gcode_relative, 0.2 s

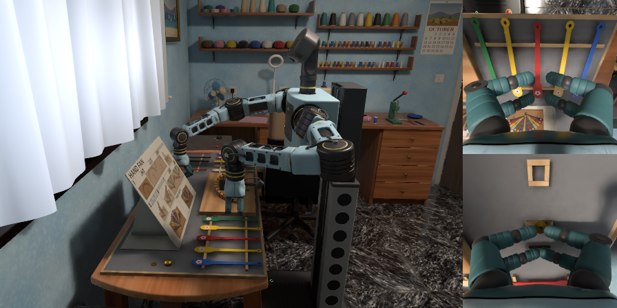R 592 -129 22, 0 0 -100, 100 0 0, 7, tips 19 -11 109, 19 13 109, -19 7 108, -19 -7 108. L 326 360 114, 0 0 -100, 0 100 0, 14, tips 19 15 109, 19 -15 109, -19 -15 109, -19 15 109. Base. Camera 308 1338 662, 3 -95 -32, -100 -3 1

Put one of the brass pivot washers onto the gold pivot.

T1 G91 G1 X-19.5 Y10.4 Z22.0 A-0.1 B-0.7 C5.1 S0.0
T2 G91 G1 X0.0 Y0.0 Z0.0 A0.0 B0.0 C0.0 S14.2
